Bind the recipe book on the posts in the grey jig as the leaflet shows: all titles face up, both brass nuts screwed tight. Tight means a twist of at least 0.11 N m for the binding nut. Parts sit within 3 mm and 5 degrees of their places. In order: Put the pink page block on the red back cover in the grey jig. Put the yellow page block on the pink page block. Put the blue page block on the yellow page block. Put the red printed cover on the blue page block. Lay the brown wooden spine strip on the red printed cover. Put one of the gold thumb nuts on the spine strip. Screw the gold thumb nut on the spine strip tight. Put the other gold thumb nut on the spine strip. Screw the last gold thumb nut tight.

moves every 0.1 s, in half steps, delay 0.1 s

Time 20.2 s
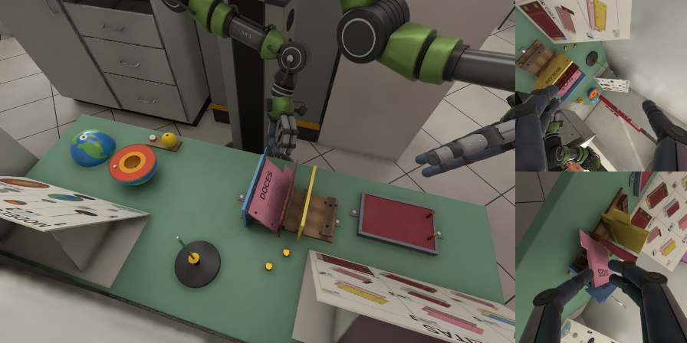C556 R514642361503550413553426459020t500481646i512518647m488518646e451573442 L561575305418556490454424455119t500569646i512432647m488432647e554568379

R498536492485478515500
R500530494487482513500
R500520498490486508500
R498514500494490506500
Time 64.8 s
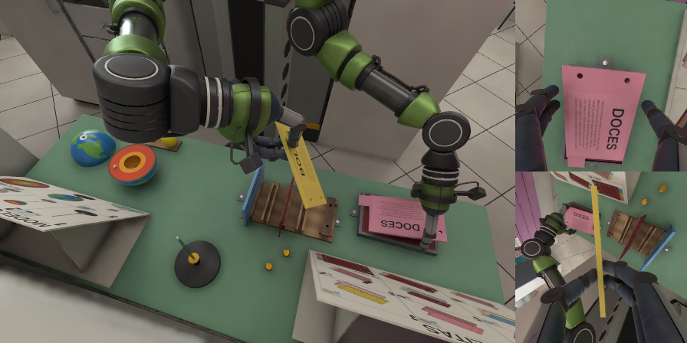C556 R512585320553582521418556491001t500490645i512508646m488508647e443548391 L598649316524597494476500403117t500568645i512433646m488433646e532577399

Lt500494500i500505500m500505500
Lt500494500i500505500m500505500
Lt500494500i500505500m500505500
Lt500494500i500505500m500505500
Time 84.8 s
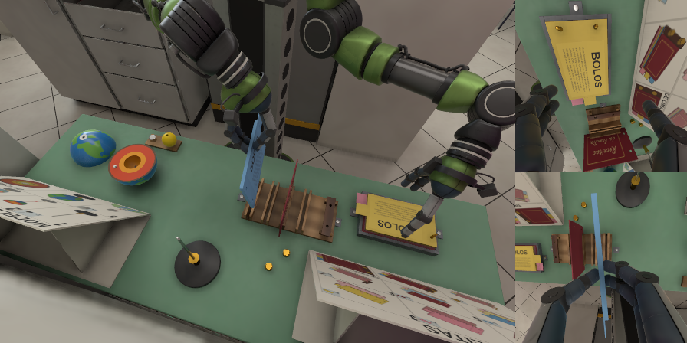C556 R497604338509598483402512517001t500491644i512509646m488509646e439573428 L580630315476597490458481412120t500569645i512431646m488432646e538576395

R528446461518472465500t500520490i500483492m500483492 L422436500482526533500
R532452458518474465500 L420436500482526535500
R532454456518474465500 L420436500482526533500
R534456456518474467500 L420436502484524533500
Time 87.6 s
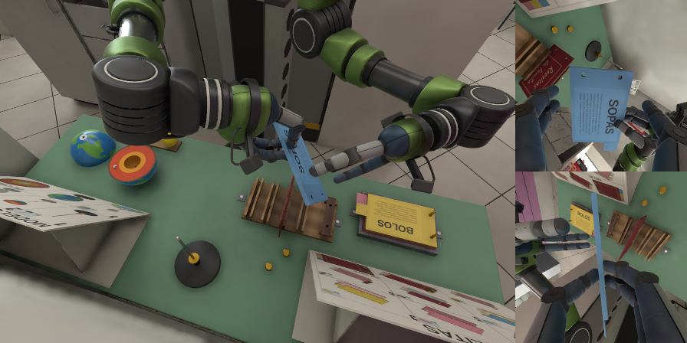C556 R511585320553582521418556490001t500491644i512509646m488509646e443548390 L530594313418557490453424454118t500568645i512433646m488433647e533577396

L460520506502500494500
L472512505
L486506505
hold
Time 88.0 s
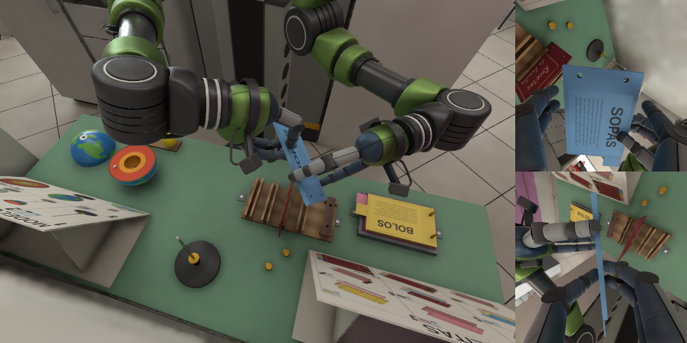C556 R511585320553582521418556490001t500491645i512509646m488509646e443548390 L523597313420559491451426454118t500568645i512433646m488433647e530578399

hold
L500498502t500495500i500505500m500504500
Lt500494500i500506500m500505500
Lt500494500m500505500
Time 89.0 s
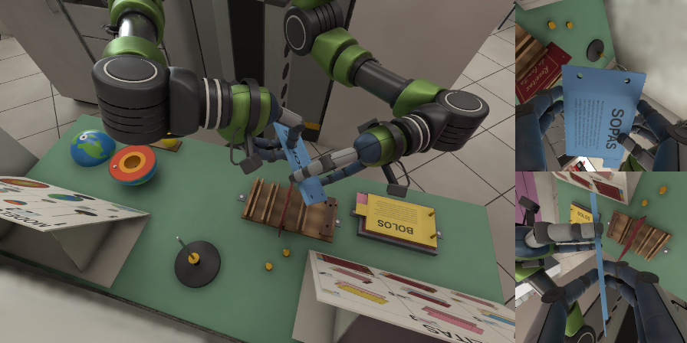C556 R511585320553582521418556490001t500491645i512509646m488509646e443548390 L523598313420559491451426454100t500558645i512441646m488441646e530578399

Lt500471500i500522502m500522502
Li500522501
Lt500472499i500524501m500523501
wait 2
Rt500510496i500491496m500491496
Rt500501500i500499500m500499500
Rt500499500i500501500m500501500
Rt500497500i500503500m500503500
Rt500496499i500503499m500503499
Rt500495500i500505500m500505500
Rt500495500
hold
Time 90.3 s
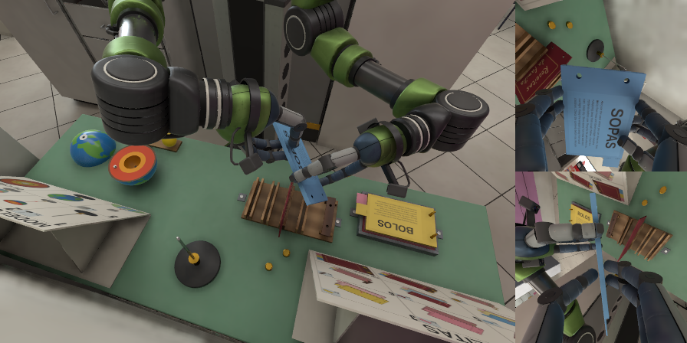C556 R511585320553582521418556490010t500486645i512513646m488513646e443548390 L523598313420559491451426454098t500556645i512442647m488441647e530578399

R496494500
R490484494
R483474489 L508500504502496496500
R479470485 L522504505506492490500
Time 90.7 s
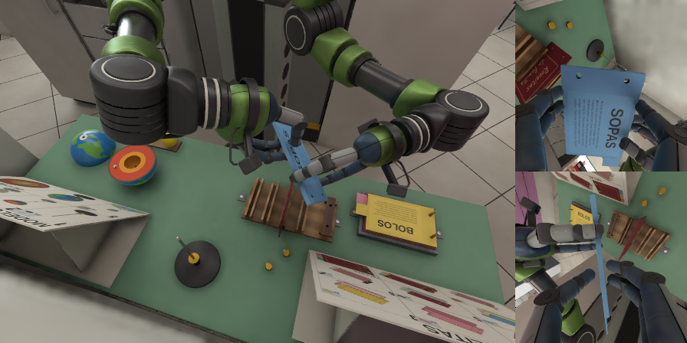C556 R511584320553582521418556490016t500483645i512516646m488516647e443548390 L523598313420559491451426454098t500556645i512442647m488441647e530578399

R483480489498504504500 L544510506509486484500
R490498498494510510500 L564516507513480477500
R499522512491514518500 L578518508515476473500
R509542522487516523500 L585520510517474469500
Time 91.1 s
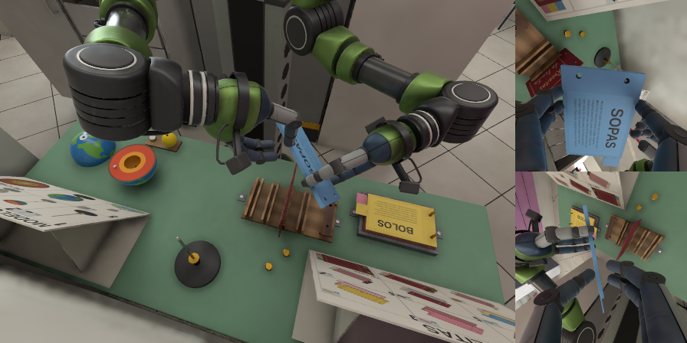C556 R508581317552583519416554491016t500483645i512516646m488516647e442547389 L530600313426566488449433446098t500556645i512442647m488441647e530578400

R515554527485518525500 L587522510516474467500
R517560529485520525500 L587524510516474467500
R520560531485520525500 L586528508516474467500
R517562529487520525500 L584534508517474469500
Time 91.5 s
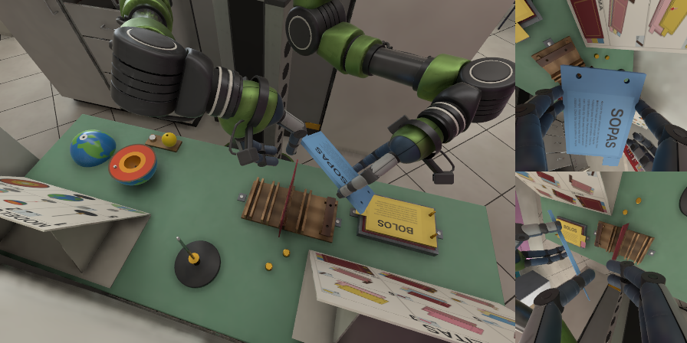C556 R510590320541591507409541496016t500483645i512516646m488516647e444555398 L546605314442580485447449432097t500556645i512442647m488441647e531578400

R519562529487520527500 L584542508517474469500
R519562529485520527500 L584552508519474469500
R520560531485520525500 L584562508518474467500
R520560531485518525500 L582574506516474467500
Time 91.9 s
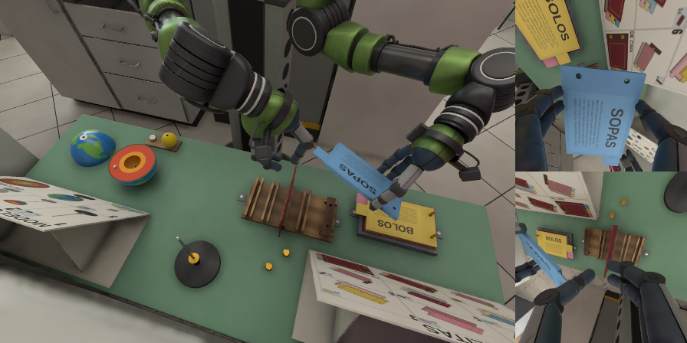C556 R513602325526597495404526505016t500483645i512516646m488516647e447561407 L562612315460591486451466419097t500556645i512442647m488441647e533577399

R519562529485518525500 L580582506517474469500
R519562529485520525500 L580588506515476469500
R517560529485520525500 L576586506515478471500
R517554527487518523500 L570582507513478471500
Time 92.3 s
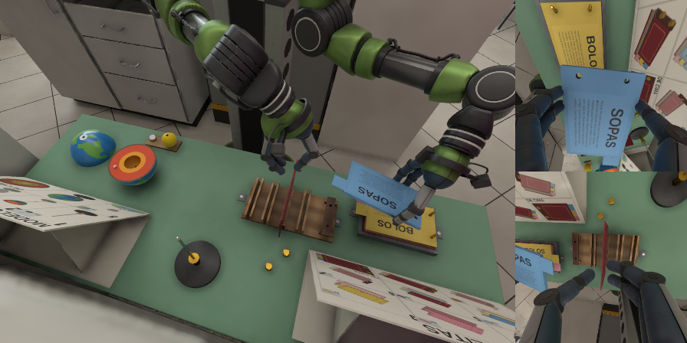C556 R516612329511598486402513514016t500483645i512516646m488516647e450564415 L575625316477597491459482411097t500556645i512442647m488441647e534577398

R515548523489514521500 L560572505513480475500
R513540519491512516500 L548558506509484480500
R509530516493510512500 L536542502507488484500
R507520512494506508500 L524528503506492490500
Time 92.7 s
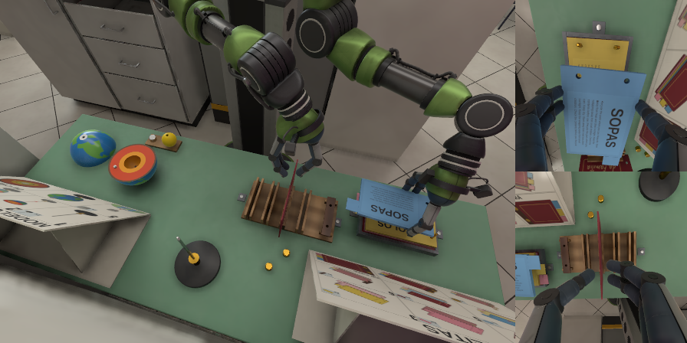C556 R519622333495597478403500524016t500483645i512516646m488516647e453565419 L589640317495600498470496405097t500556645i512442647m488441647e536577396

R502510508 L514516503
R500504506498502502500 L504506504500498496500
hold
L498498502
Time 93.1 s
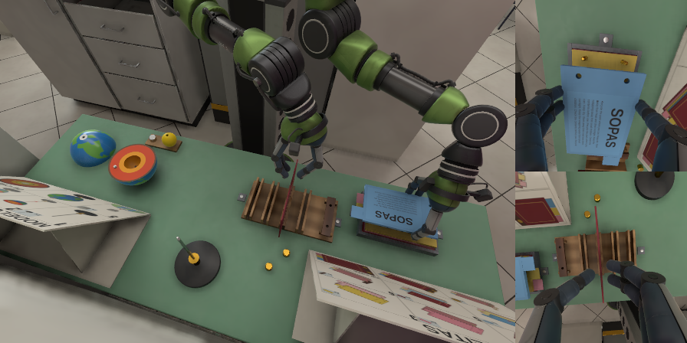C556 R520625334490597476404497527016t500483645i512516646m488516647e454565420 L593645317499600500473500404097t500556645i512442647m488441647e537576395

L498498502500500500500
hold
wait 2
R500508502 L512498499500500502500
R498522502 L522500495502500506500
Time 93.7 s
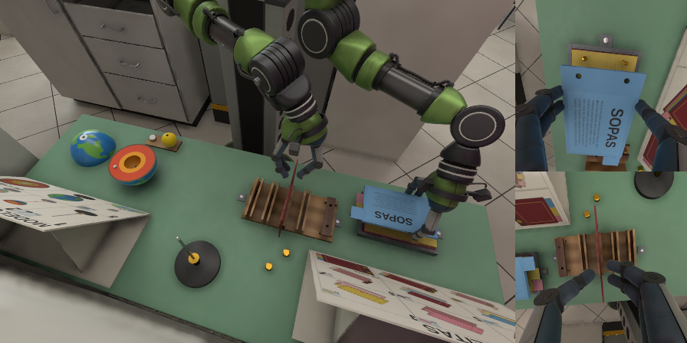C556 R520625334490597476404497528016t500483645i512516646m488516647e454565420 L593645317500600500473500404097t500556645i512442647m488441647e537576395

R500538502 L526500493502500506500
R500548502 L524500495502500506500
R500540502 L514502499
R498526504t500503500i500497500m500496500 L506502502
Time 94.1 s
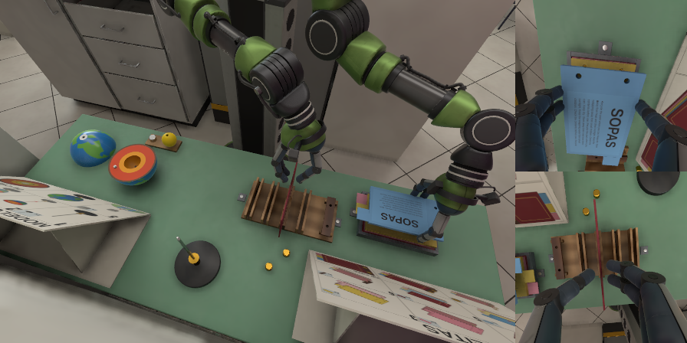C556 R520631334490597476404497528016t500483645i512516646m488516647e455565419 L597646316497600501473500404097t500556645i512442647m488441647e542575391

R498512504t500504500i500496500m500495500 L500504502
Ri500496500 L498504502
R498500504t500504500i500496500m500495500 L498506502
Rt500504500i500496500m500495500 L500508502
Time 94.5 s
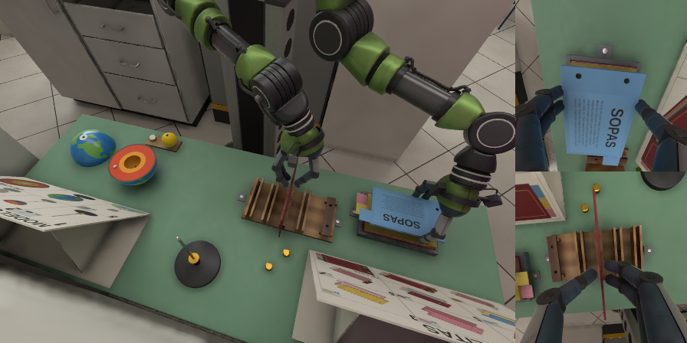C556 R520635334490597476404497528010t500485645i512513646m488513647e455565419 L597647316496600501473500404097t500556645i512442647m488441647e543575391

Ri500496500m500495500 L500512502
Rt500504500i500496500m500495500 L500516502
Rt500504500i500496500m500496500 L498520502
Rt500499500i500495500m500500499 L498520504
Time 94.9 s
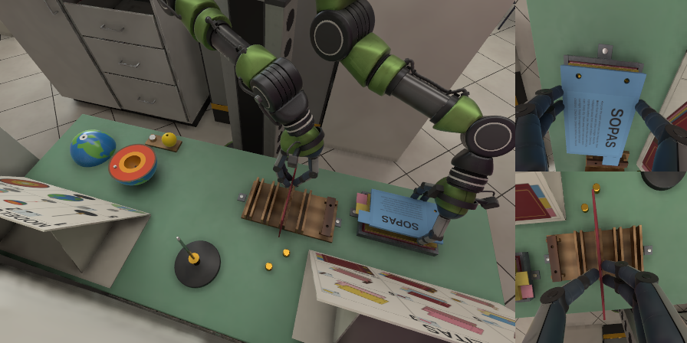C556 R520635334490597476404497528002t500489645i512509646m488508647e455565419 L598649316496600501473500404097t500556645i512442647m488441647e543574390

Rt500504498i500497499m500495498 L498516504
Rt500512493i500491495m500489494
Rt500521488i500486492m500483492 L500502502
Rt500522488i500485492m500483492
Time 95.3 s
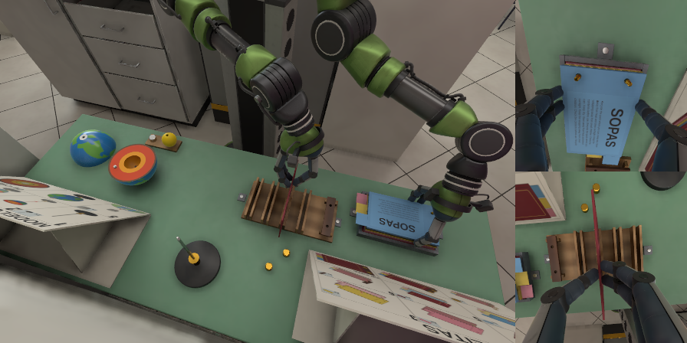C556 R520635334490597476404497528000t500490645i512506646m488506646e455565419 L597652316496600501473500404098t500556645i512442647m488441647e544574390

Rt500520489m500483492
hold
hold
Lt500486501i500512501m500511501
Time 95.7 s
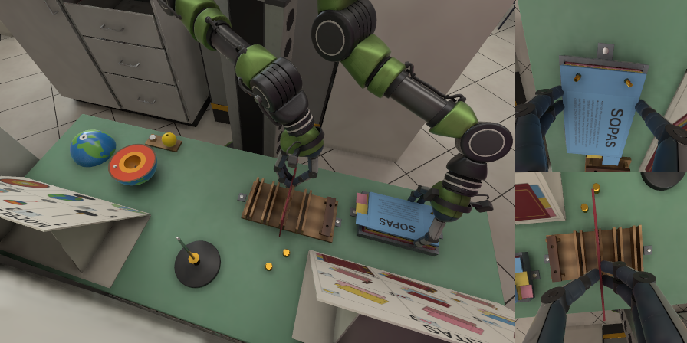C556 R520635334490597476404497528000t500492644i512506646m488506646e455565419 L597653316496600501473500404098t500556645i512442647m488441647e544574389

Lt500499500i500500501m500500501
Lt500501500i500498500m500498500
Lt500503500i500497500m500498500
Lt500504500i500497500m500497500
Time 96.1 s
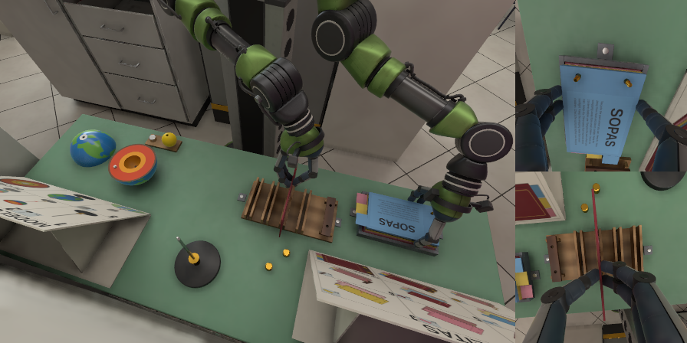C556 R520635334490597476404497528000t500492644i512506646m488506646e455565419 L597653315496600501473500404102t500558645i512439647m488439647e544574389

Lt500510500i500493500m500492500
Lt500510500
Lt500507500i500497500m500497500
Lt500502501
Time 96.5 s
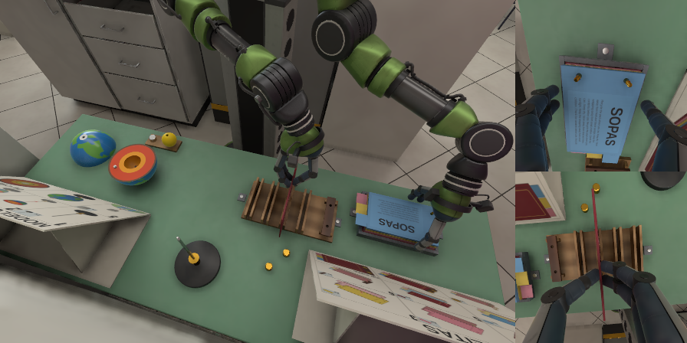C556 R520635334490597476404497528000t500492644i512506646m488506646e455565419 L598652316496600501473500404119t500568645i512433646m488432647e544574389

hold
R498490502 L498488502
R498476502 L498470502t500499500
R498454504 L490444502498502502500
R498430504 L476420503494508508500
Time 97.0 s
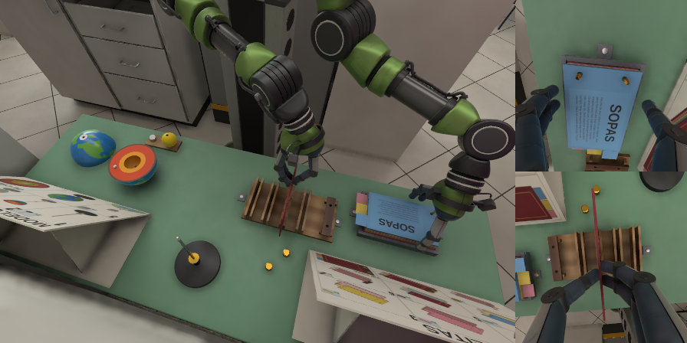C556 R520633334490597476404497528000t500492644i512506646m488506646e455565419 L597650315496600501473500404118t500568646i512433647m488433647e543574390

R496408504502498498500 L456412504491514516500t500504500i500496500m500496500
R492390502504494494500 L440418503485520525500
R484386499507490486500 L426428502483522529500
R476392495511484479500 L422434500481524531500
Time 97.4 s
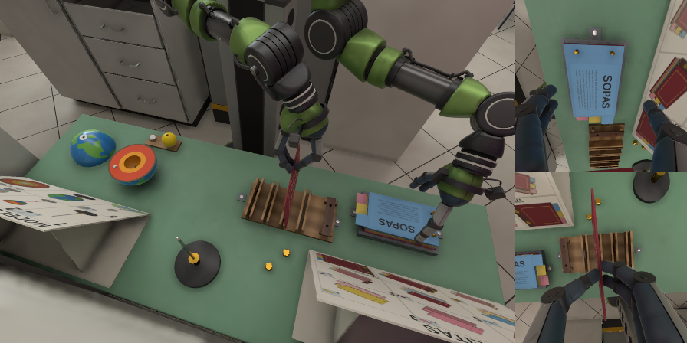C556 R519616334493597477403499525000t500492644i512506646m488506646e453566420 L589635315486599496465491407125t500572646i512429646m488429647e540575393

R473408489515480473500 L420436500481526531500
R475426483517476471500 L420438500482526533500
R479442479517476469500 L420438500482526533500
R483452475517476469500 L420440500482526533500
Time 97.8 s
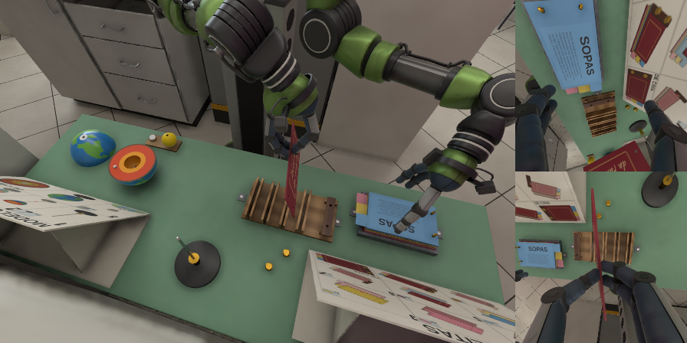C556 R516601332511598486402513514000t500492644i512506646m488506646e449565417 L575624315467594488455474415126t500572646i512429646m488429647e538576395

R485460475517476469500 L420440502481526531500
R485460473517476469500 L420440502482526533500
R485462473517476469500 L420438502482524533500
R485462473517478469500 L420438500482524533500
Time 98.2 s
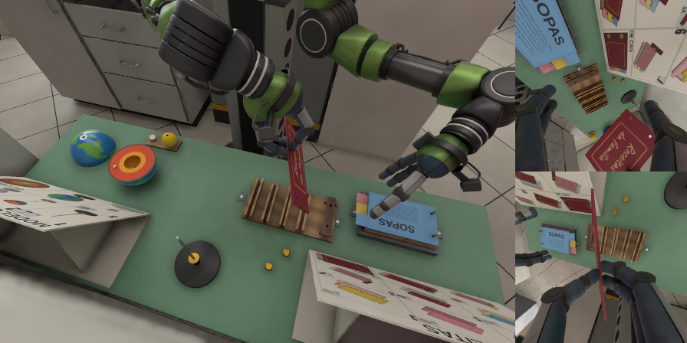C556 R514594327530595499405530502000t500492644i512506646m488506646e446562408 L560614314448584485449456426126t500572646i512429646m488429647e537577396

R487464475517478469500 L420438500481524531500
R487468477515480471500 L420440500481526531500
R489472479513482475500t500519490i500484491m500483491 L424442500481526531500
R491476482511486479500 L430446499483522529500
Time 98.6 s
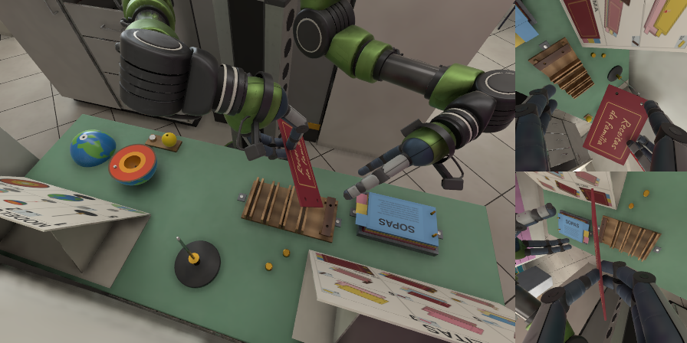C556 R512588322546588513412547493000t500492644i512506646m488506646e444555398 L545603313432571485449439440126t500572646i512429646m488429647e535577396

R493480488507488484500 L438452501485520525500
R496486494506492490500 L448460500487516521500
R496490498502496494500 L460470502491512516500
L472478503495508512500
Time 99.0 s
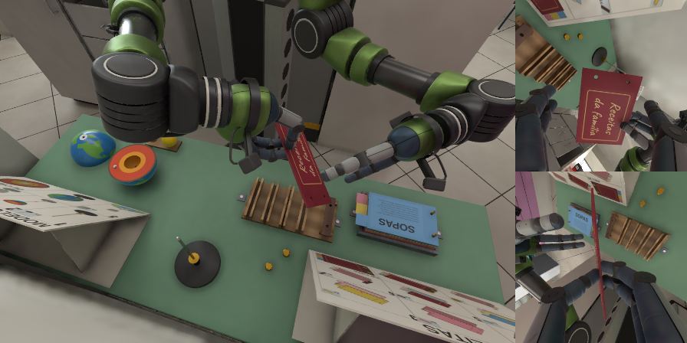C556 R511585320553583520417555490000t500492644i512506645m488505646e443549391 L535595313421560488452427452126t500572646i512429646m488429647e534577396

L484486503496506508500
hold
L496496502
hold
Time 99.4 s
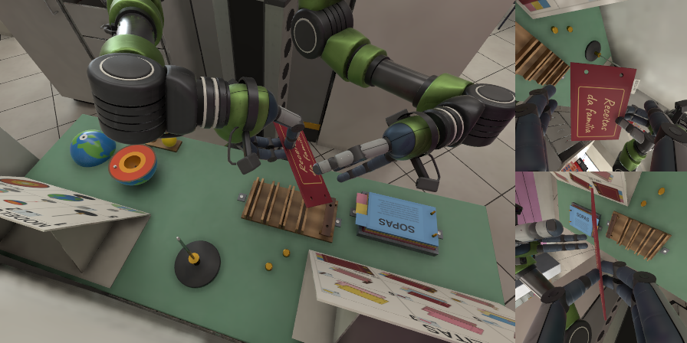C556 R511585320553582520418556490000t500492644i512506645m488505646e443548390 L532592313418556490454424455126t500572646i512429646m488429647e534577395

hold
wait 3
L490504502500500496500t500498501i500502501
L480510501502502492500t500494502i500505502m500504501
L464516500501504486500t500499500i500502500m500501500
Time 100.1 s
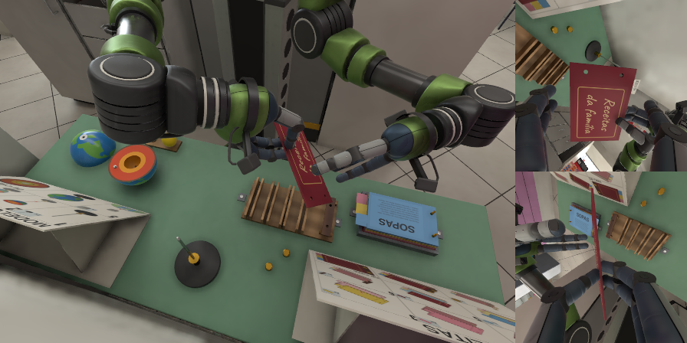C556 R511585320553582520418556490000t500492644i512506645m488505646e443548390 L531593313418557490453424455125t500571646i512430647m488429647e534577395

L458520498503504482500t500497501i500503501m500503501
L462518500501504484500t500494501i500505501m500505501
L476510501502502490500t500502499i500498499m500499499
L488504503
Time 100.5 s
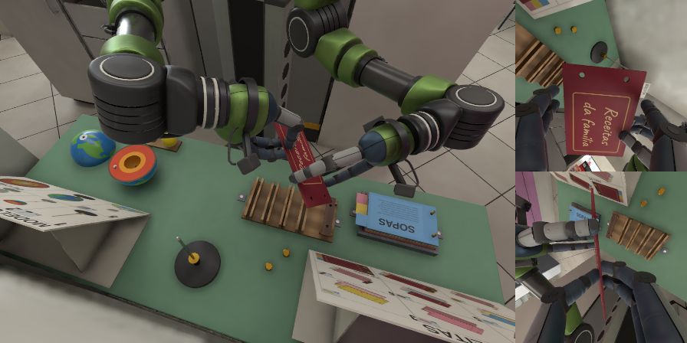C556 R511585320553582520418556490000t500492644i512506645m488505646e443548390 L525597312424564493445430455115t500566647i512434648m488433648e531577397

L496500502500500498500
hold
R500498504 Lt500497500i500504500m500504500
Lt500496500i500505500m500505500
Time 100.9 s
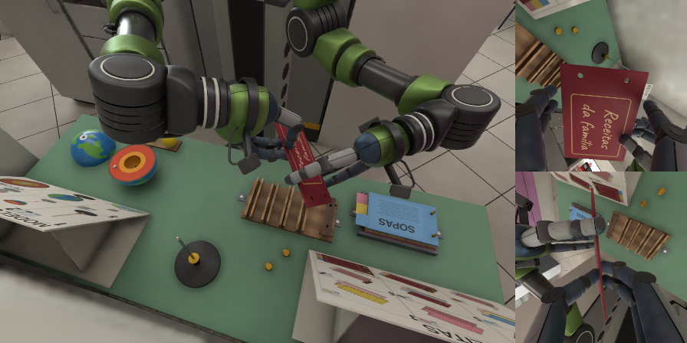C556 R511585320553582520418556490000t500492644i512506645m488505646e443548390 L524597312425565493444431455122t500570646i512431647m488431647e531577397

Lt500496500i500505500m500505500
Rt500518491i500484492 Lt500496500i500504500m500505500
Lt500496500i500505500m500505500
Lt500496500m500505500
Lt500496500i500505500m500499500
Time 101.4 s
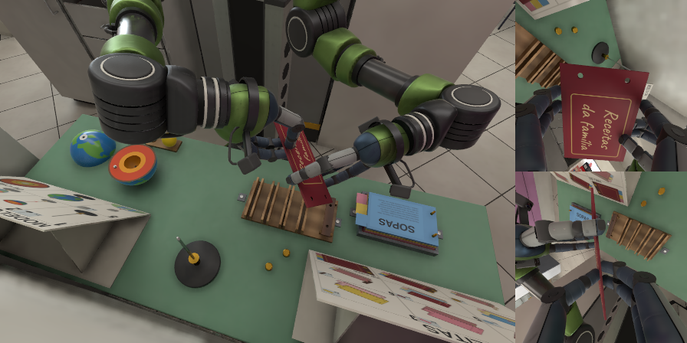C556 R511585320553582520418556490000t500492644i512506645m488505646e443548390 L524597312425565493444431455108t500564646i512438647m488438647e531577397

Li500503501m500503501
Lt500487502i500510502m500511502
Lt500477502i500519502m500520502
Lt500474502i500522502m500521502
Lt500473501i500523501m500522501
hold
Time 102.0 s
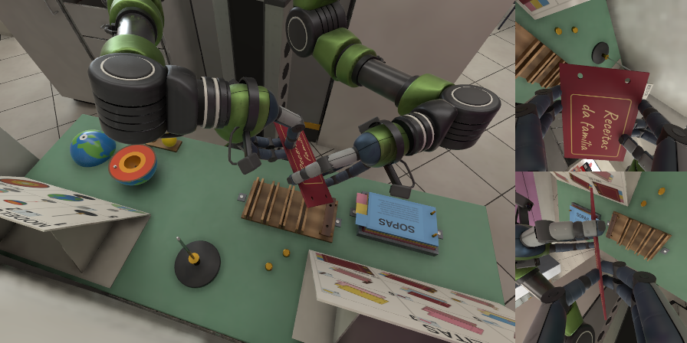C556 R511585320553582520418556490000t500492644i512506645m488505646e443548390 L524597312425565493444431455103t500561646i512440647m488440647e531577397

hold
Rt500509496i500492496m500491496
Rt500500501i500499500m500499500
Rt500499500i500501500m500501500
Rt500497500i500503500m500503500
Rt500497499i500504499m500504499
Rt500493500i500507500m500509500
Rt500493501i500507501m500508500
Rt500496501
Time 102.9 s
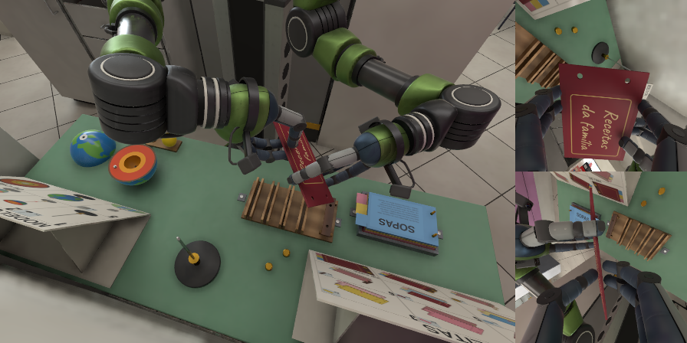C556 R511585320553582520418556490009t500486644i512512646m488512646e443548390 L524597312425565493444431455103t500561646i512440647m488440647e531577397

hold
Ri500502500
R494494500
R488484495i500501500
R479476489t500499500 L506500504502498498500
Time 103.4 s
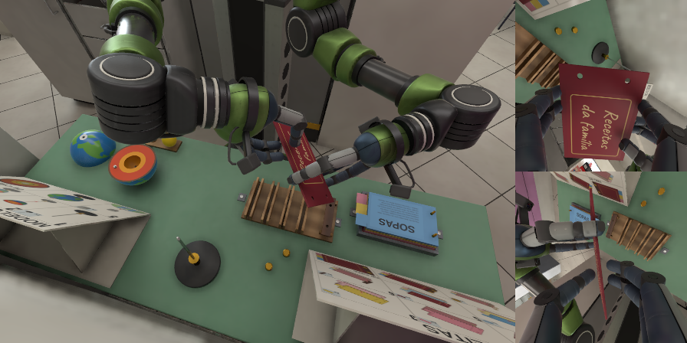C556 R511584319553582520418556490016t500483645i512516646m488516646e443548390 L524597312425565493444431455103t500561646i512440647m488440647e531577397

R477472487 L522506505504492492500
R462476498500502502500 L544510508507484484500
R435488521500508508500 L566516509511478477500
R412508548499512514500 L579520510515474473500
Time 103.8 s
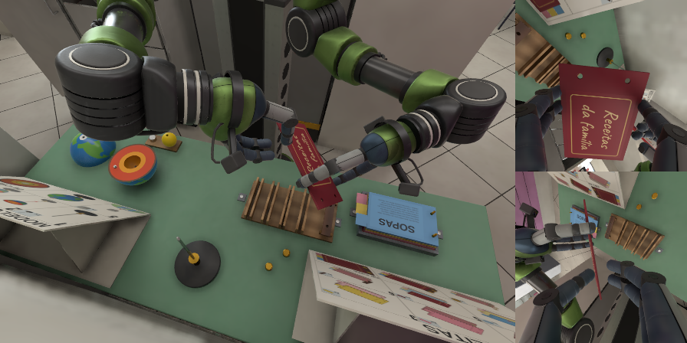C556 R505580317553583520417555491017t500482645i512516646m488516646e442547389 L529599312429570491443435450103t500561646i512440647m488440647e531577398

R401522569499516516500 L585520512515474471500
R398532579499518518500 L585522512515472469500
R398538583499518520500 L585524512515472469500
R400540583501518520500 L587530510517472469500
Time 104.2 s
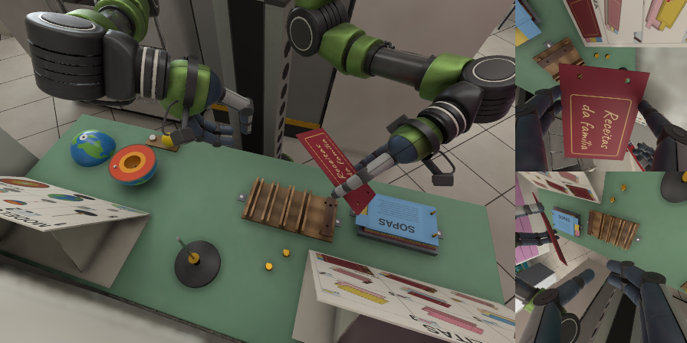C556 R490584327547587515412548498017t500482645i512516646m488516646e434560402 L543603314442580488442448437103t500561646i512440647m488440647e532577398

R400540581501518520500 L586538508517472471500
R400540581501518520500 L586546508517472471500
R400540583499518520500 L584554508515472469500
R400540583499518520500 L584564508515472469500
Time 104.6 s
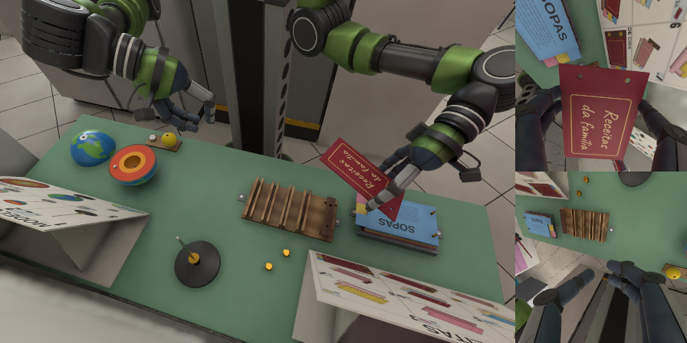C556 R470592342537593509407536509017t500482645i512516646m488516646e428570419 L561611315461591488448467421103t500561646i512440647m488440647e533577398

R398542583499518520500 L582576508515472469500
R398542583501518520500 L580584508515474471500
R400542581501518520500 L576590508513474471500
R400540581501518520500 L572588507513476473500
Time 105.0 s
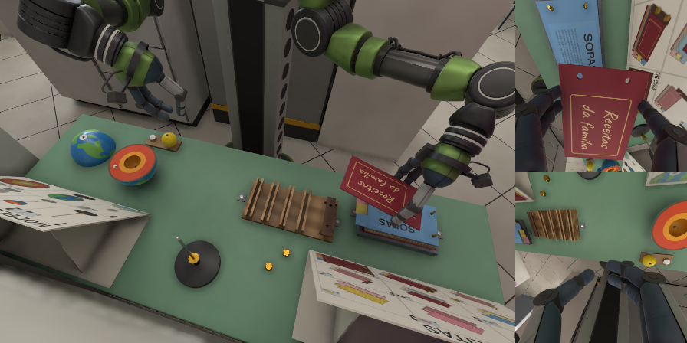C556 R452599356526596505405525520017t500482645i512516646m488516646e424576437 L576625316479597492458483411103t500561646i512440647m488440647e534577398

R400540581499518520500 L566584507513478473500
R400540581499520522500 L558572505511480477500
R400542581499518522500 L548560506507484482500
R404540579499518520500 L536544504505488486500
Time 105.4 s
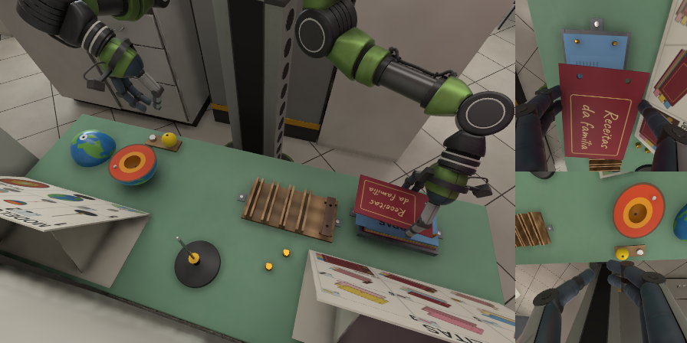C556 R434606370515599501406514531017t500482645i512516646m488516646e424578454 L588639317494600498468496405103t500561646i512440647m488440647e536577396

R409538574499516518500 L524530505504492490500
R421532564501514516500 L514516503
R434528551501512514500 L506506502500498496500
R450520538501510512500
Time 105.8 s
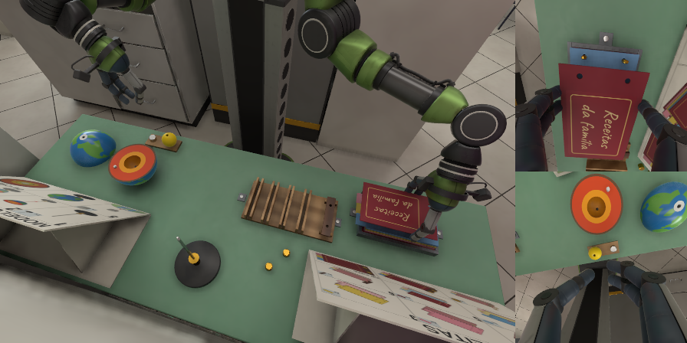C556 R419613382505600500409505540017t500482645i512516646m488516646e428578467 L592645317499600500473499404103t500561646i512440647m488440647e538576395

R465514528
R479508517500504506500
hold
hold
